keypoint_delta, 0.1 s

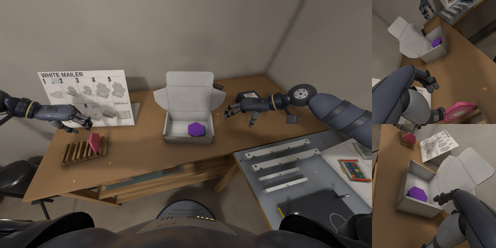R 238 431 362, -19 98 8, -91 -21 35, 96, tips 15 -12 123, 24 106 124, 6 107 125, -10 41 66, -22 39 60. L -435 420 301, 14 99 5, -95 15 -29, 36, tips 15 -21 124, 24 -72 125, 6 -72 125, -10 -40 66, -21 -39 60. Base. Head 1 52. Camera 588, 0 79 62, 100 0 0

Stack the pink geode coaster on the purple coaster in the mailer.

R500500500t500501500i500500500m500499500r500500500l500500500 L496500499504499501496501499t499500500i500499500m500500500r500500500l500500500 B500500500
